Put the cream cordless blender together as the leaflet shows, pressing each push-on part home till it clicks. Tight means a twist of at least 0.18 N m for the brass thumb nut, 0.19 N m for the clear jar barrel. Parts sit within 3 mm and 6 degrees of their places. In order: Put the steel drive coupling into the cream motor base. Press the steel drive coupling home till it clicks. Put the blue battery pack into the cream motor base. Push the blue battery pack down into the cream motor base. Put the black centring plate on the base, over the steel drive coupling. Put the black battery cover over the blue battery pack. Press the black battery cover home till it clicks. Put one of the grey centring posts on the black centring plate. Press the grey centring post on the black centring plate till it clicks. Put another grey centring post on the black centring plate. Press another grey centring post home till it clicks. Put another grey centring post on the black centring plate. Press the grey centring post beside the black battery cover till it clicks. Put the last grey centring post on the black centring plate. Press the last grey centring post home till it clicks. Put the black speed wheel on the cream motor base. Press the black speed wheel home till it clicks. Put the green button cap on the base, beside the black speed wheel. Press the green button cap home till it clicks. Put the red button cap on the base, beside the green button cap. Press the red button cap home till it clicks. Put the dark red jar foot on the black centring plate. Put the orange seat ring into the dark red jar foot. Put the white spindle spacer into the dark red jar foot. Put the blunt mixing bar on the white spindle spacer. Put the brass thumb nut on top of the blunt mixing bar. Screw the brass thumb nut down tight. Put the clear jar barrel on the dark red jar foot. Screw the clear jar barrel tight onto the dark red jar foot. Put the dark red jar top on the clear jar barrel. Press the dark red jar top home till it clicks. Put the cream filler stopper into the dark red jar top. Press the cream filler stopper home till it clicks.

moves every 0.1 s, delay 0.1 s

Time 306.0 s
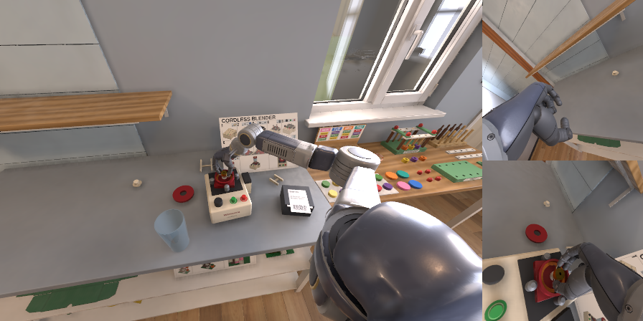C539 R482624385500600500411500546030t515524624i524569626m507569626r490540565l479538558e573572335 L374578279479594526559534426015t517475606i517432608m506456574r490460566l479461559e388595193 E467539

R500500499500458500500e476509509
R500500499500456500500l500501501
R500499499501453500500
R500500498501453500500
R500499499501458500500e448485513
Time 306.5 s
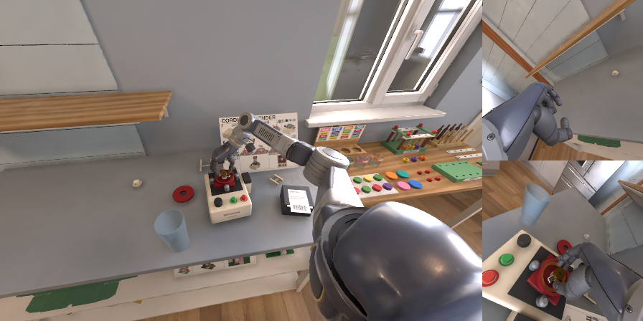C539 R482624385500600500407500464030t515524624i524569626m507569626r490541566l479539559e558576340 L374578279479594526559534426015t517475606i517432608m506456574r490460566l479461559e388595193 E467539

R501499499500467500500
R501498499500483500500
hold
hold
hold
